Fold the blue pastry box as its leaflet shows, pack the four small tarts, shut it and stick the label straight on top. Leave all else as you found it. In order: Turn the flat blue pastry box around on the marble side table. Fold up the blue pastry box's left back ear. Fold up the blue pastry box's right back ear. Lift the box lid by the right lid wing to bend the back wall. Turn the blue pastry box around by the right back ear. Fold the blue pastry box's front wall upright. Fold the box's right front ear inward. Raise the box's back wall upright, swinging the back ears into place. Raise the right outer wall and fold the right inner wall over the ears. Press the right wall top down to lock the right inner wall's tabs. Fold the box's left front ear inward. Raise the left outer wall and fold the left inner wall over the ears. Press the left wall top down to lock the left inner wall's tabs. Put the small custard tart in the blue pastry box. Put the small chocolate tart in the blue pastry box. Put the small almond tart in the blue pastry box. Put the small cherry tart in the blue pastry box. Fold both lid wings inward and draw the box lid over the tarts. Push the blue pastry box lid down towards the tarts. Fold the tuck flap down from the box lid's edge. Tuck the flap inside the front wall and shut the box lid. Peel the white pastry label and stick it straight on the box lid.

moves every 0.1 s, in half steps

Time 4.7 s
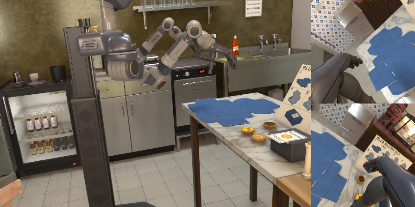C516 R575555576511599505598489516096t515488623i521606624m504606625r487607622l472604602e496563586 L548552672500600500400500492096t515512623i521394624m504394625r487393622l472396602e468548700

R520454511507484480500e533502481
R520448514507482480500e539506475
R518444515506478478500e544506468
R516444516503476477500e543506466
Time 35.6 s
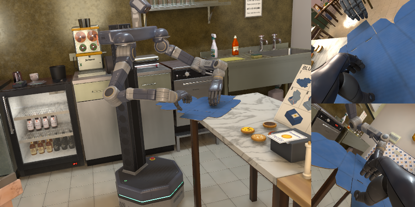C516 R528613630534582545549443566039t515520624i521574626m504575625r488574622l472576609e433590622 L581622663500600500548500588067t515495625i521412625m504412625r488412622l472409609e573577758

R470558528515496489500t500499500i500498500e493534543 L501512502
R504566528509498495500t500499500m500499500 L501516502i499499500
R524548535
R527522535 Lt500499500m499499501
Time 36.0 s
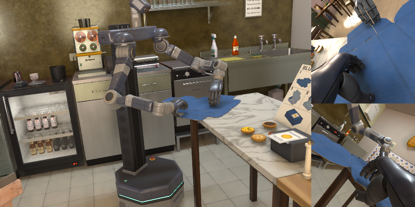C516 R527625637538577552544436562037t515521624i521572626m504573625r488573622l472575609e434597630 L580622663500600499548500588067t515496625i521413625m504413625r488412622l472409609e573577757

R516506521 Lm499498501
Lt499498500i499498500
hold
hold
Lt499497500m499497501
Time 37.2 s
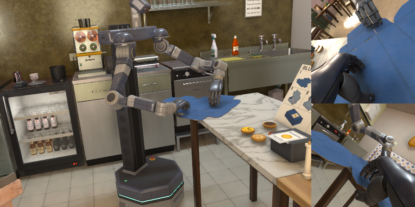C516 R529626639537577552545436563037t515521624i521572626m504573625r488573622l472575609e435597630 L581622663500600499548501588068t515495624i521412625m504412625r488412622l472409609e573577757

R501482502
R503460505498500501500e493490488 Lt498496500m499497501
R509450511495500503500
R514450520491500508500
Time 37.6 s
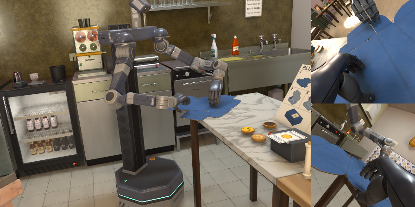C516 R530617641536579550546439565038t515519624i521572626m504573625r488573622l472575609e434596628 L581622663500600499548501588068t515495624i521412625m504412625r488412622l472409609e573577757

R518456527487500510500
R523462533485500511500t500502500 Lm499496502
R527470540484500512500t500503500e515476466
R532478544484500512500
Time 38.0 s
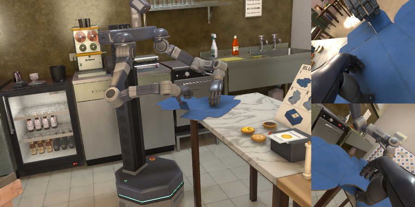C516 R535610648528588539551452571037t515520624i521572626m504573625r488573622l472575609e436591622 L581622663500600499548501588068t515495624i521411625m504412625r488412622l472409609e573577757

R533488546485500511500 Li500501500
R533496546487500510500t500502500
R531508542490500506500 Lt498495501
R530518540493500504500e530496492
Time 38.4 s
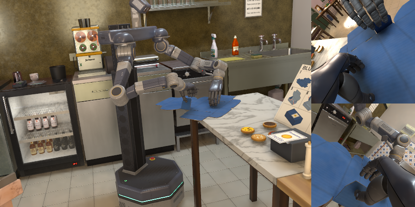C516 R542610658522592531553462576036t515521625i521572626m504573625r488573622l472575609e444588617 L581622663500600499548501588068t515495624i521412625m504412626r488412622l472409609e573577757

R526526538e525502500
R523534533e518512508 Lm499496501
R518536524
R513534518
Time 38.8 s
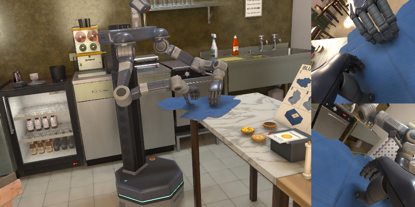C516 R546618664521593531553463576036t515522624i521572626m504573625r488573622l472575609e449590618 L581622663500600499548501588068t515495625i521412625m504412626r488412622l472409609e573577757

R503514505 Lt499497500i500501500m499498500
R493488492 Lt500494500i500503500m500501500
R484460477498500501500 Lt500490500i500505500m500503500
R472434459497502502500t500499500e479466471 Lt500490500m500502500
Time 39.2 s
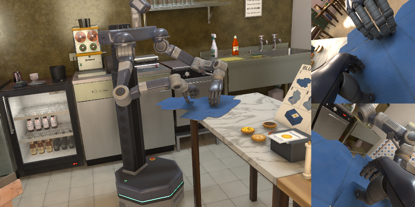C516 R544612661521593529554464576035t515523624i521572626m504573625r488573622l472575609e448589617 L581622663500600499548500588067t516495625i521414625m505413625r488412622l472409609e573577757

R467422454491500505500t500499500 Lt500492500i500503500
R468418456484500512500t500499500 Lt499494500i500502500m499501500
R480442472485500511500t500499500 Lt499496500i500501500
R493476492 Li500499500m499500500
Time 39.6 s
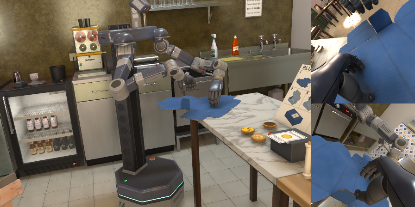C516 R538598653515597521556474579036t515522624i521572626m504573625r488573622l472575609e446578609 L581622663500600499548500588065t516494624i521414625m504413625r488412622l472409609e573577757

Lt499497500
Lt499498500
hold
Lt499499500
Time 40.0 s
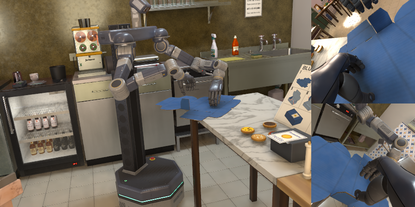C516 R538598653515597521556474579036t515521624i521572626m504573625r488573622l472575609e446577608 L581622663500600500548500588065t516494624i521414625m504413625r488412622l472409609e573577757

Rt500498500i500502500m500501500r500501500l500501500 Lm500499500
R526510497496502505500t500495500i500505500m500504500r500504500l500504500 L500496504i500499500
R561522493490506510500t500498500i500501500m500501500r500501500l500501500e563472480 L500470504
R581528493486510512500t500493500i500507500m500507500r500507500l501506500e583464480 L503452533490502506500t500501500i500499500m500500501l500501500
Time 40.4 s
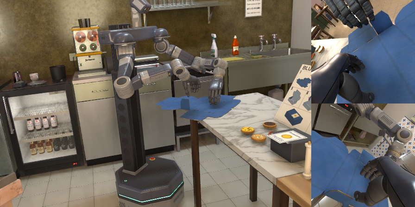C516 R547602651511598516559481578042t515518624i521575626m504575625r488575622l472578609e453575606 L581618663500600499548501588065t515493624i521413625m504412625r488412622l472409609e573576757

R582528495485510511500t500499500i500501500m500501500r500502500l500501500e588468489 L502456580476504514500m500500501
R580526498484508509500t500491500i500509500m500509500r500509500l500509500e589470498 L500464606469506518500
R580526498483508510500t500499500i500501500m500501500r500501500l500503500 L500466608468508521500t500498500i500502500m500502500r500502500l500501500
R570532494485508511500t500491500i500508500m500509500r500508500l500508499 L502480605469508522500t500494500i500504500r500504500l500504501
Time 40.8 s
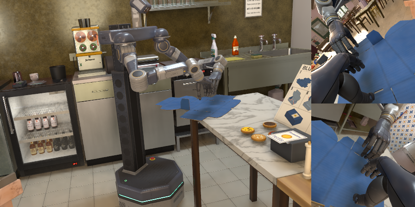C516 R565608650502600504565496576054t515512624i521581626m504581625r488582622l472585610e473567606 L581610685486596476550528582064t515493624i521414625m504413626r488413622l473411609e565585777

R555538492491508508500i500506500r500506500l501503500 L504496599470506520500t500499500i500502500m500501500r500502500e443538558
R531542494495504503500r500506500 L503508597470506520500t500495500i500506500m500505500r500505500l500506500e443532546
R509546500497502499500l500501500 L501516598471508521500t500494500i500507500m500507500r500507500l500506500e449528531
R498544501 L498526589473508518500t500489500i500511500m500512500r500512500l500510500e458524519
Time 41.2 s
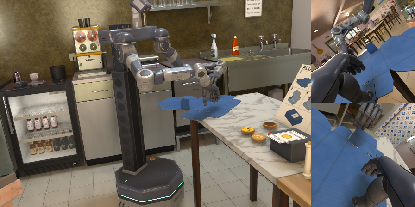C516 R571618649499600500568500574067t514506624i521588626m504588625r488588622l473589609e481568609 L581612705471585456548553570051t515486624i521421625m504419626r488420622l473419609e552593787

R497538499 L495534572477506516500t500494500i500503500m500502500r500506500l500504500e471518510
R497526499l500501500 L492548539482504513500t500501500i500501500m500501500r500501500l500500499
R498516501 L487564501491502508500t500497500i500503500m500504500r500502500l500502500
R497512499 L478554473498502504500t501486498i500509499m500506499
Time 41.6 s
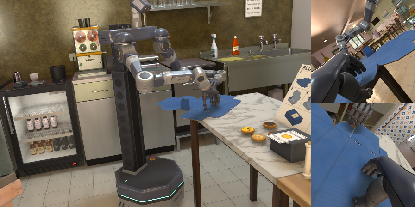C516 R571622649500600501568499574067t515506624i521587626m504587625r488588622l473589609e480571610 L579623710463577447545564562041t515481624i521426625m504425626r488425622l472423609e546597787

R496516498 L473530465t500499500i500501500m500502500r500501500l500502500
R496518498t501500500 L480512472t500501500i500499500m500501500r500501500l500501500
Ri500502499m500502500
hold
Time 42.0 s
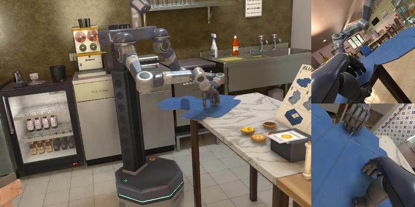C516 R571622649500600500568499574067t515505624i521587625m504587625r488588622l473589609e480571610 L576626706463577447545564562037t515479624i521427625m504427625r488427622l472425609e544599784

Rm500502501 L502500499
hold
L496482498
Ri500501501 L495460496502500499500e503494510
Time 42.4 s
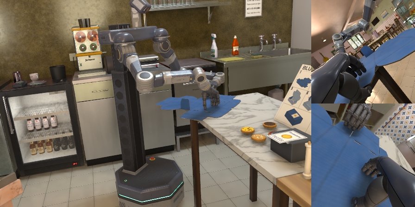C516 R571622649500600500568500574068t515505624i521589625m505587625r488588622l473589609e480571610 L575623705463577448545564562037t515479624i521427625m504427625r488427622l472425609e544599784

Ri500500501m499503502 L491450489505500497500e507492512
L486450483509500492500
Ri500499500 L481454474513500490500
Rm499504502 L476460465516500488500t500498500
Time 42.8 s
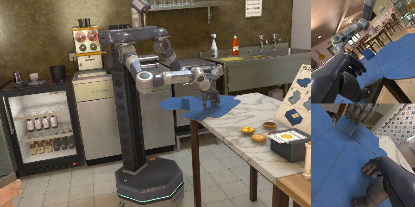C516 R571622649501600500568499574068t515505624i521589626m504587625r488588622l473589609e480571610 L573613701468583454548556568038t515481624i521427625m504427625r488427622l472425609e546598787

L470470460516500488500
Rt501501501m498505501 L468478456516500488500t499497500
L468488456515500489500e521488493
L467498454513500490500
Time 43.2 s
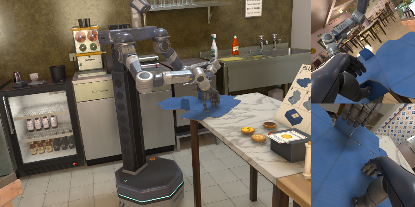C516 R571622649501600500568499574067t515505625i521588625m504588625r488588622l473589609e480571610 L566609692476591465553542574037t515479624i521427625m504427625r488427622l472425609e550595785

Rm499505501 L470508455509500492500t500498500
R496518498t501501500 L471516457506500494500
L474524462
Rm499505501 L477534467
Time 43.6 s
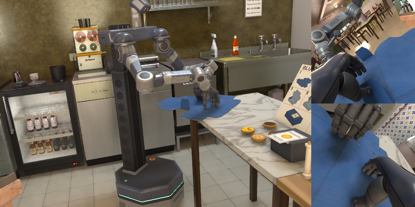C516 R571622649501600500568499574067t515506625i521588625m504588625r488588622l473589609e480571610 L560614684479593469554537575037t515479625i521427625m504427625r488427622l472425609e552596781

L481536474
L487534482
L497514495e498500501
L504490507e509492508
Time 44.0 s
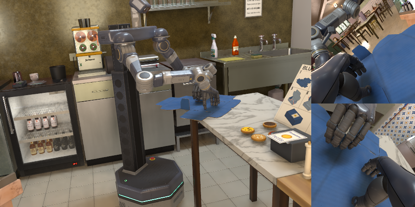C516 R571622649501600500568499574067t515506625i521588625m504588625r488588622l473589609e480571610 L558618681479593469554537575034t515477624i521427625m504427625r488427622l472425609e550597779

L517460522502500499500
Rm499505501 L530434540503498498500t500501500
L532420548509500495500t500502500
L530418545516500488500
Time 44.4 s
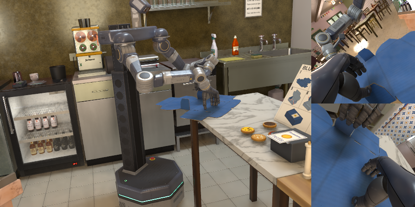C516 R571622649501600500568500574067t515506624i521588625m504588625r488588622l473589609e480571610 L564603690483595474555531577036t515478624i521427625m504427625r488427622l472425609e555592783

L520442528515500489500
L508476509
hold
Rt501500500m499506502
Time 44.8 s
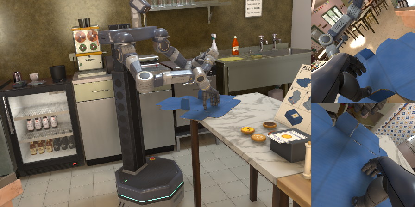C516 R571622649501600500568500574067t515506624i521588625m504588625r488588622l473589609e480571610 L566598693486597479556526579037t515479624i521427625m504427625r488427622l472425609e561587784

hold
hold
L499502498
Le504496502
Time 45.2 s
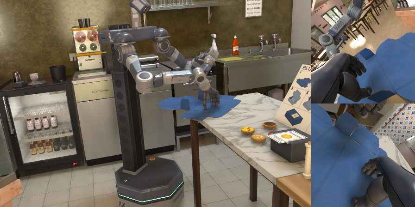C516 R571622649501600500568499574067t515506624i521588625m504588625r488588622l473589609e480571610 L566598692486597479556526579037t515479624i521427625m504427625r488427622l472425609e561587784

hold
hold
R497496499m499506501 L501496546489500509500
R496474493499496503500t500499500i500502500m499508501r500502500l500503499 L501492594479500516500
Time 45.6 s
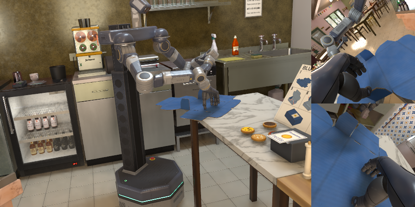C516 R571621648500600500567500574070t516506624i521588625m503592626r488589622l473589609e480571610 L566598699481595473555532577037t515479624i521427625m504427625r488427622l472425609e558588787

R489468465498482501500t500498500m500505500e503476489 L499488611474500519500e415538553
R479478436498466501500t499497500i500502500m501499499r500502500l500503499e504476491 L493492610473500518500t500503500i500498500m500498500r500497500l500497500e417532540
R479492427500462500500m501496499e510482497 L476520594472502520500e405540519
R481504439502466499500 L457548575471502521500t500504500i500496500m500496500r500496500l500496500e396540511
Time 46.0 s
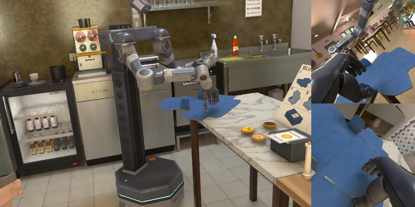C516 R567618635500600500548500588073t515503624i521590625m504592625r488591622l473593608e481567608 L563600720468583454548556567041t514481624i521425625m504425625r488424622l472422609e537598796

R488518463500480500500 L453564559471502521500t501503500r500497500l500497500e401536499
R496530489 L455572546476502518500e419522500
R498528501 L466578522486502512500m500499500e457498518
R498518501 L479580496t500501500e493482532
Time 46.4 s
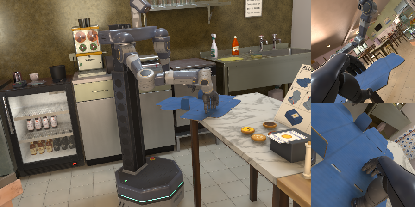C516 R567622632500600500543500590073t515503624i521590625m504591625r488591622l473593608e482568609 L554615726459571442541571557046t515483624i521423625m504423625r488422622l472420609e520602797

R498518501 L483570482e508480530
R497522499 L481554474e511484524
Rt500501500 L476534465e506490515
Ri500502500 L474518462e499500503
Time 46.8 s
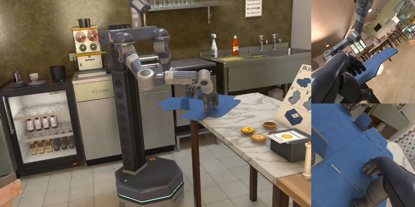C516 R567622633501600500543499590073t515502624i521590625m504590625r488591622l473593608e483568610 L549626720459571443542570558046t515484624i521423625m504422625r488422622l472420609e521599802

Rt500502500 L483506475e494504497
L495500491e496502498
R497522499i499502500m499501501 Le498500501
Rm499501501
hold
Rt500502501
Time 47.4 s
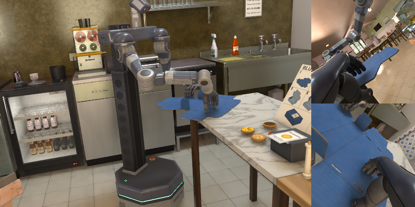C516 R567622633501600501543499590073t515502624i521590625m504590625r488591622l473593608e483568610 L548626718459571443542570558046t515484624i521423625m504422625r488422622l472420609e521599802

Rt500503501m499502502 L499484494502494503500e498492513
Ri499503500 L498458485510482513500e498476533
L501440481514476520500e504462548
L503434482515474522500e512452553
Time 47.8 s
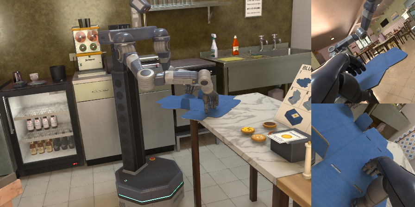C516 R567622633501600500543499591074t515501625i520592626m504589625r488591622l473593608e483568610 L548618716460572443529569566049t515486624i521423625m504422625r488422622l472420609e521594808

Ri501499500m500501501 L512436481515474522500e514456545
Rt500509500i501495500m500499500 L520438479514474520500t500497500e513470527
Rt501515500i500493500m499498500 L528438477514474520500t501496500e514478517
Rt501516500i500493500 L534438474515472522500e521478513
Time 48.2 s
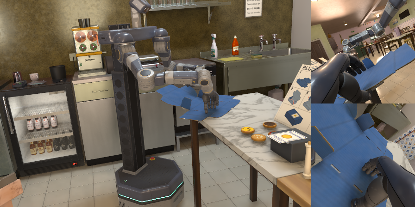C516 R567622633501600500543499590074t515501624i521592625m505589624r488591622l473593608e483568610 L553604712460572443504564577049t514486624i521423625m504422625r488422622l472420609e525586815

Rt501513501 L540442473515472522500t501495500e534474511
Rt500509501i500495501m499499501 L545446470515474522500e547468510
Rt500505501i500497501m500500501 L552450466514474520500t501494500e558464504
Rt500502500m500501501 L559458462514474520500e561470493
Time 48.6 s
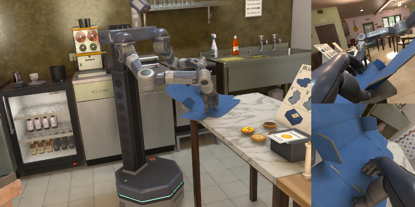C516 R567622633501600500543500590068t515506625i521590626m504588625r488591622l473593608e483568610 L563592706459572443479553582048t515486625i521423625m504422625r488422622l472420609e535579817

R495524496t500501500i500499500 L563466457514474520500e565468488
Rt500500499 L565472456514474520500t501494500e570458485
Rt500499500 L567480455513476518500e571450483
Rm499502500 L568486454513476518500t501494499e571448476
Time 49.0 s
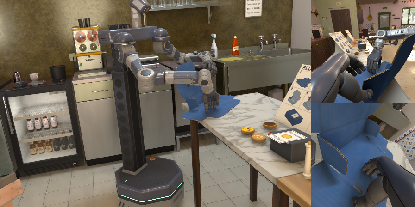C516 R567622633501600500543500590068t515506624i521590625m505588625r488591622l473593608e483568610 L577586697459571443456539581047t514485625i521423625m504422625r488422622l472420609e551570814

L553492463510480513500e553458479
Rt500499500 L524496482504490507500
Ri500500501m500502501 L491502505499502498500
Ri500500501 L462506526491512489500
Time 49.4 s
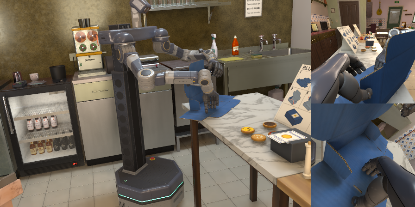C516 R567622633500600500543500590069t516506624i521590626m504589625r488591622l473593608e483568610 L583585693459571443449534579045t514483624i521423625m504422625r488422622l472420609e557566811

Ri500500499 L445508541488518484500t502496500e438546524
Ri500500499 L440510544487522482500t501498500e434544522
L442518544489524481500e433546515
Rt500498500 L448528546487524482500t499500500e432544509
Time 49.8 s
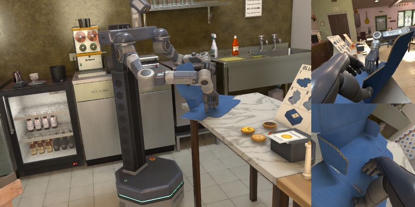C516 R567622633501600500543500590069t515506624i521590625m504589625r488591622l473593608e483568610 L571588702460571442466547581043t516481624i521423625m504422625r488422622l472420609e542576816

L451534547487526482500t499501500e436532509
L456538548486526480500e444526507
L464542550486526480500t499502500e450524501
L471544551486526480500t499502500e460522498
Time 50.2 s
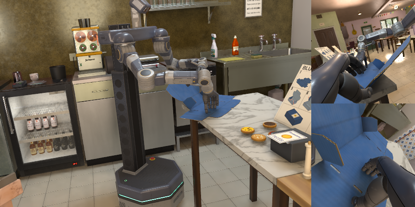C516 R567622633501600500543500590069t516506624i521590625m504589625r488591622l473593608e483568610 L562596713460571442488559580044t516482624i521423625m504422625r488422622l472420609e529583817

L488538555491522484500t499502500
L514524561495512491500
L523510549498506497500
L513504523
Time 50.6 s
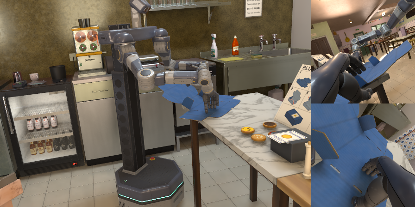C516 R567622633501600500543500590069t516506624i521590625m504589624r488591622l473593608e483568610 L563601725460571442501564577046t515484624i521423625m504422625r488422622l472420609e525584817

hold
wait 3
L498500497
hold
L498500497
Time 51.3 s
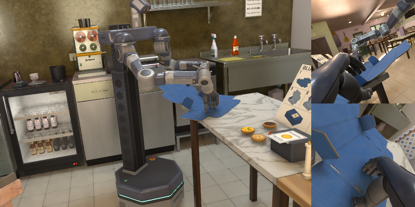C516 R567622633501600500543500590069t516506624i521590625m504589625r488591622l473593608e483568610 L564601726459571443502563577046t515484624i521423625m504422625r488422622l472420609e526584817

hold
hold
R495492496 L535480496518498487500e542464513
R497464502502502503500 L569460493535494477500e582428522
R510444538507504508500t500498500 L582452490541492474500e594410515
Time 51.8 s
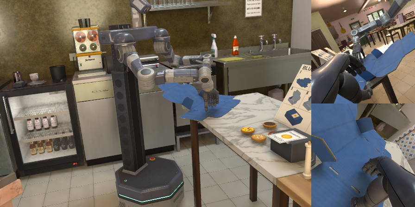C516 R567618633498600501544500590071t515504624i521590625m504590625r488591622l473593608e483566609 L574597725469584455505548587046t515484624i521423625m504422625r488422622l472420609e535576820

R519442574509506516500 L578450495539492475500t500505500i500496500m500496500r500496500l500496500e588406505
R524444590511508519500 L569440504540492473500t500510500i500490500m500490500r500490500l501492500e577392502
R525448592512508521500t500501500i500498500r500498500l500498501 L562432511543490471500t500504500i500496500m500496500r500497500l500497500
R524452590512508521500t500506501i500496501m500499500 L555428515545490470500t500509500i500492500m500492500r500492500l501496500
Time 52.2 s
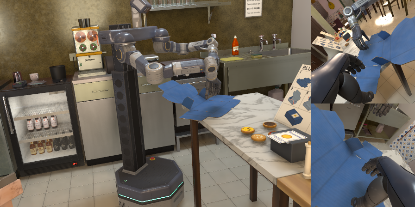C516 R573606654484598510549500587071t515504624i521589625m504590626r488590622l472592608e494561613 L591583727490598484506516598059t515490624i521416625m504416625r488416622l473414610e552552821

R522460591514508520500t500504500i500495500m500497500r500498500l500497501 L547432514541492472500t500514500i500486500m500486500r500486500l499487496
R517470594513508518500t499505500i500494500m500495500r500496500l500495501e548486535 L527456507525496483500e525426483
R513478599511508519500t499507500i500492500m500491500r500492500l500492500e545490539 L508486502509498495500t500508500
R512480601512510521500t500511500i500495500m500488500r500488500l500489500e545494543 L498500501
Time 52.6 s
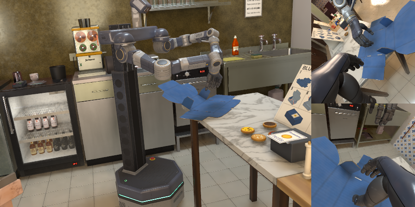C516 R576599675469593520554500584055t515511625i521581625m504583626r488583622l473583609e505558621 L597576729501600500504500600087t515505624i521402625m504402626r488401622l472402606e557536818

R508486599514508520500t500511500i500492500m500488500r500488500l500489500e539498544 Ll500498499
R498508577510506513500t500510500i500490500m500489500r500490500l500495500
R488530551504504507500t500510500i500492500m500492500r500492500l500493500
R477542529502502503500t500509500i500489500m500494500r500494500l500494500
